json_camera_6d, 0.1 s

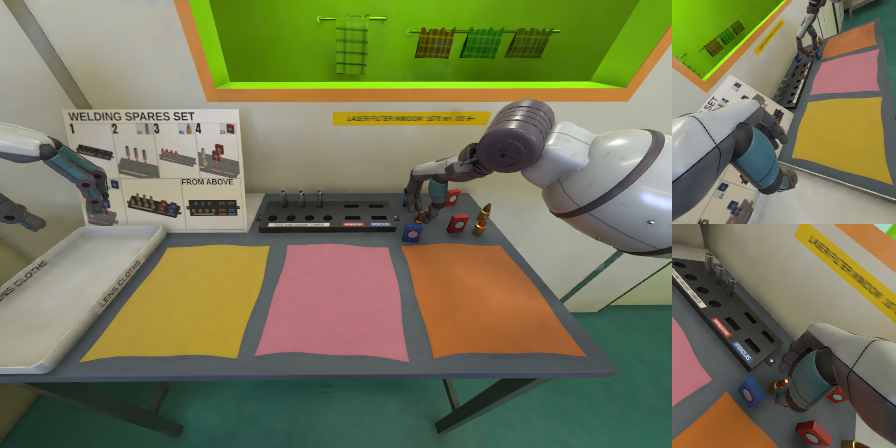R 215 -32 569, 0 76 65, -35 -61 71, 28, tips 21 34 153, 30 83 154, 5 83 154. L -446 -22 366, 0 77 64, -75 42 -51, 50, tips 21 -23 153, 30 -93 155, 5 -93 154. Base. Head 0 40. Camera 401, 0 -77 -64
{"right": {"position": [0.215, -0.032, 0.569], "rotation": [-0.936, 0.229, -0.267, -0.352, -0.609, 0.711], "gripper": 0.028, "thumb": [0.021, 0.034, 0.153], "index": [0.030, 0.083, 0.154], "middle": [0.005, 0.083, 0.154]}, "left": {"position": [-0.446, -0.022, 0.366], "rotation": [0.660, 0.482, -0.577, -0.752, 0.423, -0.506], "gripper": 0.050, "thumb": [0.021, -0.023, 0.153], "index": [0.030, -0.093, 0.155], "middle": [0.005, -0.093, 0.154]}, "base": [0.000, 0.000, 0.000], "head": [0.002, 0.700]}

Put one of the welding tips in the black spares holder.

{"right": {"position": [0.215, -0.025, 0.575], "rotation": [-0.936, 0.229, -0.267, -0.352, -0.610, 0.710], "gripper": 0.029, "thumb": [0.021, 0.034, 0.153], "index": [0.030, 0.083, 0.154], "middle": [0.005, 0.083, 0.154]}, "left": {"position": [-0.446, -0.022, 0.366], "rotation": [0.660, 0.482, -0.576, -0.752, 0.423, -0.506], "gripper": 0.050, "thumb": [0.021, -0.023, 0.153], "index": [0.030, -0.093, 0.155], "middle": [0.005, -0.093, 0.154]}, "base": [0.000, 0.000, 0.000], "head": [0.002, 0.700]}
